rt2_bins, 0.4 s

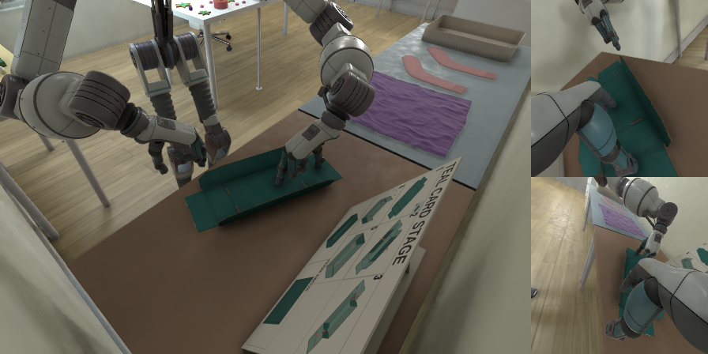R 565 -229 83, -6 1 -100, 29 96 -1, 49, tips 23 11 153, 22 105 155, 8 54 93. L 706 48 16, 1 2 -100, 7 100 2, 82, tips 23 10 151, 21 -131 152, 9 -54 93. Base. Camera 1136 -378 596, -57 41 -71, 57 82 2

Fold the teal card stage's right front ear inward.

0 124 121 100 129 127 129 149 127 128 128 128 128 128 128 128 128 128 129 128 128 128 128 111 128 128 128 128 128 128 128 128 128 128 128 128
